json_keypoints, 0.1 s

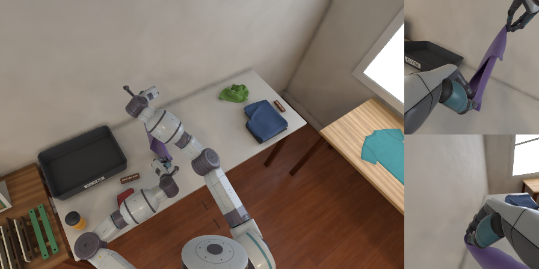R 1085 -156 435, 69 2 -72, 4 -100 1, 0, tips 22 47 153, 30 64 155, 6 58 154. L 771 -116 186, 43 -65 -62, -84 -55 0, 0, tips 21 -45 154, 28 -62 154, 7 -58 153. Base. Camera 142 183 1546, 41 -36 -84, -55 -83 8
{"right": {"points": [1002.0, -159.2, 521.2, 1084.7, -146.4, 434.6, 1085.5, -166.3, 434.7], "thumb": [21.9, 47.0, 153.4], "index": [29.8, 64.3, 155.0], "middle": [5.8, 58.1, 153.6]}, "left": {"points": [719.6, -37.5, 260.4, 762.6, -121.5, 185.6, 779.3, -110.5, 185.5], "thumb": [20.5, -45.3, 154.0], "index": [27.7, -62.1, 154.4], "middle": [6.8, -58.1, 152.8]}, "base": [0.0, 0.0, 0.000]}

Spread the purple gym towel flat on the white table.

{"right": {"points": [1011.0, -168.0, 509.1, 1091.0, -153.1, 420.3, 1092.2, -173.4, 420.3], "thumb": [24.8, 73.9, 142.1], "index": [28.7, 45.7, 147.0], "middle": [6.5, 51.7, 149.7]}, "left": {"points": [695.8, -45.8, 286.6, 739.0, -127.3, 209.1, 756.0, -115.7, 209.2], "thumb": [24.1, -74.9, 142.5], "index": [28.2, -43.1, 146.7], "middle": [7.0, -52.9, 150.0]}, "base": [0.1, 0.0, 0.000]}
